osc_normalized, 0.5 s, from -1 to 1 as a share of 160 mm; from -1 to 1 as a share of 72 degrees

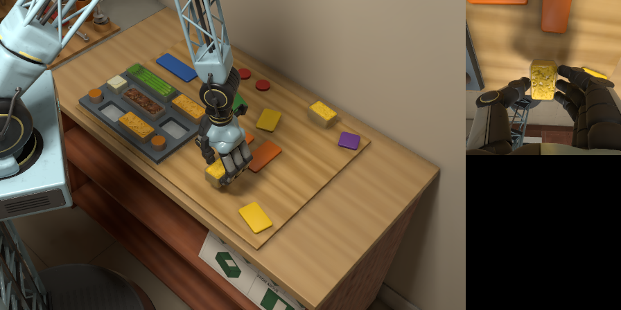R 540 68 100, 1 0 -100, 54 -84 1, 48, tips 0 -36 176, 30 34 178, 0 34 178, -30 34 178. Base. Camera 280 -861 1243, 20 63 -75, 96 -28 2

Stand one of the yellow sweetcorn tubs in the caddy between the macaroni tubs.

[-0.151, 0.439, 0.220, 0.003, 0.003, 0.353, 0.57, 0.000, 0.000, 0.000, 0.000, 0.000, 0.000, 0.000, 0.000, 0.000, 0.000, 0.000, 0.000, 0.000, 0.000, 0.000]
